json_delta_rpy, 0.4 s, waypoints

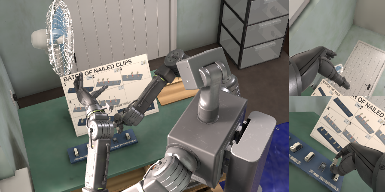R 514 -102 90, 12 17 -98, 81 -58 0, 15, tips 12 20 104, 12 57 105, 5 38 53, -8 35 47, -19 35 42. L 483 36 525, 28 -96 -5, -89 -24 -38, 81, tips 13 10 103, 18 -89 104, 3 -89 105, -11 -90 102, -24 -88 86. Base. Camera -256 835 1550, 38 -58 -72, -86 -51 -4

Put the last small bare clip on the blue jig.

{"right": {"position": {"x": 9.7, "y": 20.6, "z": -37.2}, "rotation": {"roll": -0.2, "pitch": 0.0, "yaw": -3.1}, "grip": 0.00, "thumb": {"thumb_x": 1.2, "thumb_y": 8.9, "thumb_z": -2.2}, "index": {"index_x": 1.1, "index_y": -9.1, "index_z": -2.6}, "ring": {"ring_x": -0.1, "ring_y": -0.8, "ring_z": 0.8}, "little": {"little_x": 0.4, "little_y": 0.1, "little_z": 0.8}}, "left": {"position": {"x": -0.4, "y": 0.7, "z": 0.1}, "rotation": {"roll": 0.0, "pitch": -0.1, "yaw": -0.1}}, "base": {"forward": 0.0, "left": 0.1, "turn_left": 0.0}}
